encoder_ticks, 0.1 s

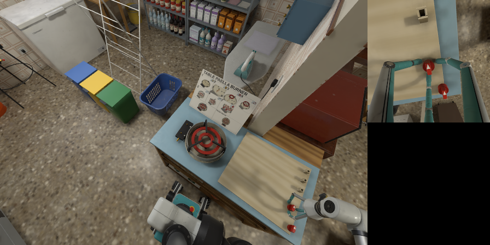R joints 90 99 -92 106 -92 83 -33, 363 -519 844, 0 -1 -100, -76 -65 0, 42, tips 0 -27 199, 24 14 199, -24 14 199. Torso joints 290. Base. Camera 106 19 1797, 42 23 -88, 47 -88 -1
3074,3179,1005,3258,1001,2998,1669,42,0,-27,199,24,14,199,-24,14,199,290,0,0,2048

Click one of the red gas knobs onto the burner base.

3074,3179,1005,3259,1001,2998,1669,34,0,-23,199,20,12,199,-20,11,199,290,0,0,2048
